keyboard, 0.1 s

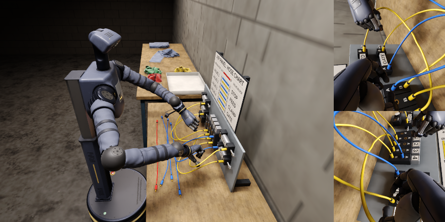R 199 809 748, 65 74 -17, 26 -1 97, 17, tips 17 22 106, 18 65 108, 7 43 74, -10 40 66, -21 39 60. L 201 779 1004, 68 73 12, -19 1 98, 10, tips 17 -29 107, 17 -66 108, 6 -43 74, -10 -40 66, -22 -39 59. Base. Camera 989, 1 54 84, 100 -1 0

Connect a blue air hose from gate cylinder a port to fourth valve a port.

R> a7 f4 s4 e3 z2 L> a11 r1 w14 q4
